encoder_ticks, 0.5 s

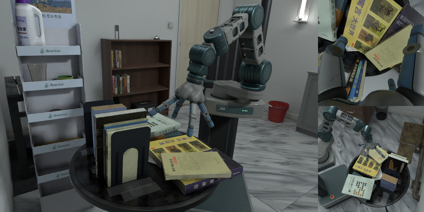R joints -42 80 23 103 7 41 -67, 514 -193 179, 12 -21 -97, 91 41 3, 160, tips 0 -93 157, 124 0 138, 0 92 157, -124 0 139. Torso joints 535. Camera 1321 -129 508, -93 -18 -31, -20 98 3
1575,2960,2309,3220,2124,2512,1280,160,0,-93,157,124,0,138,0,92,157,-124,0,139,535

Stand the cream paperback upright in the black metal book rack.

1651,2801,2490,3081,2057,2608,1487,160,0,-93,157,124,0,138,0,92,157,-124,0,138,535
